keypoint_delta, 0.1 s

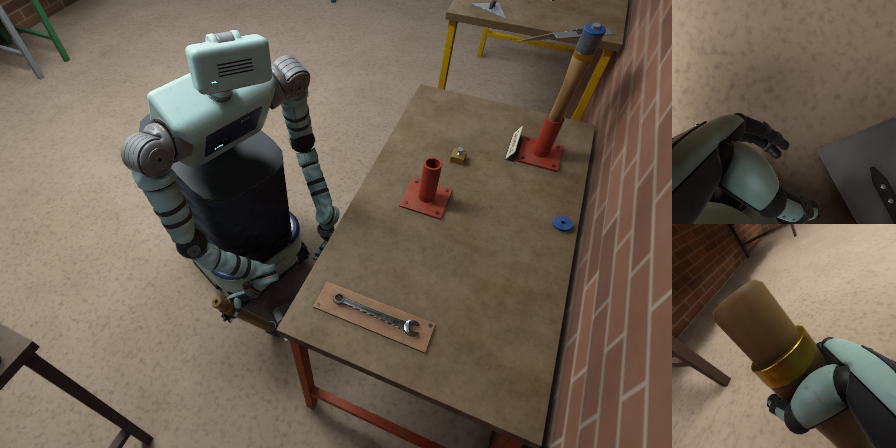R -405 1378 692, -25 42 -87, -84 35 41, 0, tips 13 33 100, 18 49 101, 3 40 101. L -103 1462 996, -49 63 -60, -44 -77 -46, 59, tips 13 -3 105, 18 -75 105, 4 -75 106. Base. Camera 1657, -2 78 62, 100 3 0

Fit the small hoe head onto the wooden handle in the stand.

R497500497501504502502504503t504526487i499490497m501494497 L500500500505509505495491494t500489500i500506501m500504500 B500500500
